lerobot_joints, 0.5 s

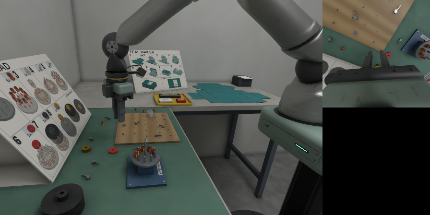R joints 7 48 -1 81 1 51 -42, 643 -87 888, -1 0 -100, -54 84 0, 22. Torso joints 530. Base. Camera 588 476 1133, -14 -93 -35, -99 14 4
{"j1.pos": 7.3, "j2.pos": 47.7, "j3.pos": -1.4, "j4.pos": 81.2, "j5.pos": 1.3, "j6.pos": 51.4, "j7.pos": -41.8, "grip.pos": 20, "t1.pos": 529.6, "forward.pos": 0.0, "left.pos": 0.0, "turn_left.pos": 0.0}

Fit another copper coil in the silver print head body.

{"j1.pos": 15.0, "j2.pos": 62.5, "j3.pos": 0.2, "j4.pos": 54.6, "j5.pos": -0.4, "j6.pos": 63.1, "j7.pos": -53.6, "grip.pos": 20, "t1.pos": 529.6, "forward.pos": 0.0, "left.pos": 0.2, "turn_left.pos": 0.0}
